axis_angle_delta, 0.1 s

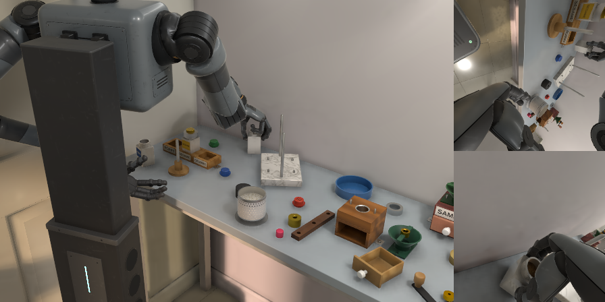R 607 -222 69, 0 0 -100, 27 -96 0, 51, tips 17 12 124, 27 79 125, 6 80 124, -13 40 66. L 100 -67 143, 20 -91 35, -35 27 90, 96, tips 17 13 122, 29 -106 123, 6 -107 125, -18 -107 121. Base. Camera -967 -680 818, 84 30 -45, 34 -94 0

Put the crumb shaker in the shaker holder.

right position: -0.1 0.0 -0.2; gripper: 4.3; thumb: 0.0 0.4 0.0; index: 0.0 -0.5 0.0; middle: 0.0 -0.5 0.0; ring: 0.0 0.0 0.0
left position: 0.0 0.0 0.0
